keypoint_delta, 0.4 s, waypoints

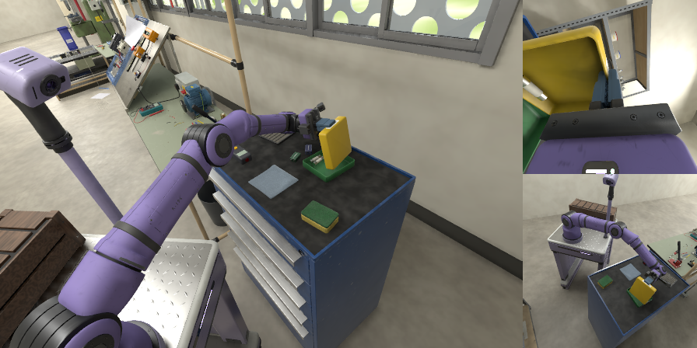R 157 476 774, 72 -22 -66, -17 -98 14, 2. Camera 652, -9 64 76, 99 15 0

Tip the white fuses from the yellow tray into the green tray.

R499500502499496500500505498
